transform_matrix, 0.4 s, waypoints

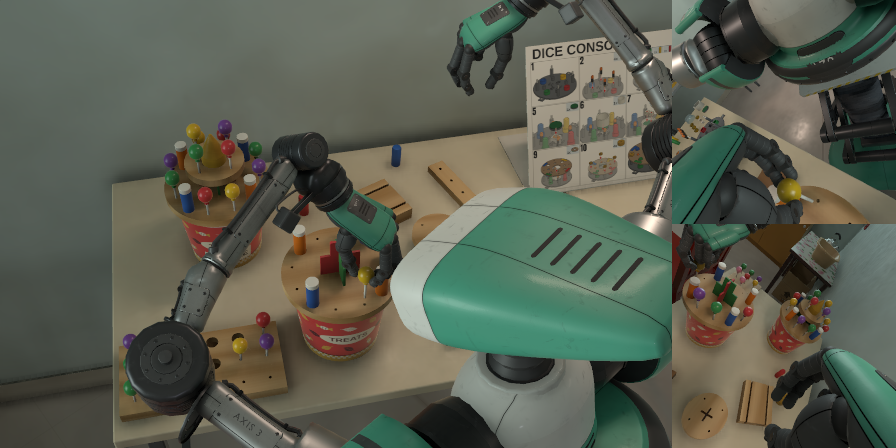R 479 -370 357, -1 0 -100, 49 87 -1, 22, tips 15 28 125, 24 65 126, 7 65 126, -10 40 66, -22 40 59. L 377 -27 240, 0 1 -100, 87 49 0, 18, tips 15 -29 124, 23 -61 125, 6 -62 125, -10 -43 56, -22 -41 51. Base. Camera -137 486 1126, 51 -45 -73, -66 -75 0
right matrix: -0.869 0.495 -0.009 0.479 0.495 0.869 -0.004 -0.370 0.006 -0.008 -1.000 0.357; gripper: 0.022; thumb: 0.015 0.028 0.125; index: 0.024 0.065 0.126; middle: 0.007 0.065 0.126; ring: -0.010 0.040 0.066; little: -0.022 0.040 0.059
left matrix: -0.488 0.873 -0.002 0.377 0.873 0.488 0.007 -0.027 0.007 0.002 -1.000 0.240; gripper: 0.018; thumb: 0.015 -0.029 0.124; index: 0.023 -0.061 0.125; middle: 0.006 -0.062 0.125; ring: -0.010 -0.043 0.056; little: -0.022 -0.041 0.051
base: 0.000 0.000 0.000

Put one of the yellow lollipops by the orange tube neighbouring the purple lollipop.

right little: -0.021 0.040 0.059
left matrix: -0.488 0.873 -0.028 0.377 0.872 0.488 0.023 -0.024 0.034 -0.013 -0.999 0.231; gripper: 0.002; thumb: 0.016 -0.037 0.122; index: 0.022 -0.056 0.124; middle: 0.006 -0.060 0.124; little: -0.021 -0.041 0.051
